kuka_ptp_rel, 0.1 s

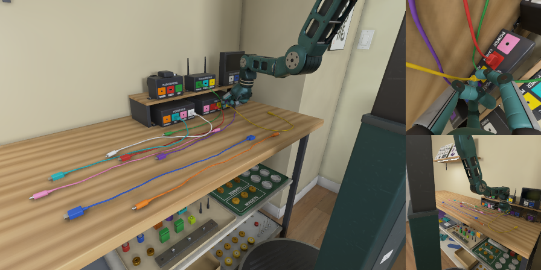R joints 0 17 73 1 -86 -17, 578 35 42, 66 21 -72, 69 21 70, 21, tips 0 30 106, 12 7 151, -11 7 151. Torso joints 816. Base. Camera -311 623 370, 81 -41 -42, -45 -89 1

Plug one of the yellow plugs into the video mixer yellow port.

PTP_REL {A1 0.28, A2 0.20, A3 -0.22, A4 0.01, A5 0.01, A6 -0.28}
GRIP(6.1)
